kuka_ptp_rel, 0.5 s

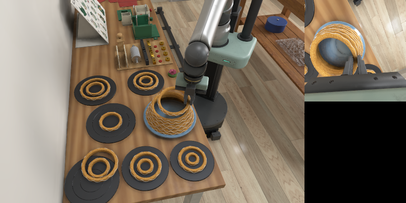R joints -10 38 -4 77 3 65 -9, 640 84 945, 0 0 -100, -27 96 0, 11. Torso joints 460. Camera 1236 255 1621, -58 -33 -75, -49 87 0

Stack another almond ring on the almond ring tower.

PTP_REL {A1 0.04, A2 0.72, A3 0.09, A4 1.41, A5 0.02, A6 -2.13, A7 -0.03}
GRIP(9.3)
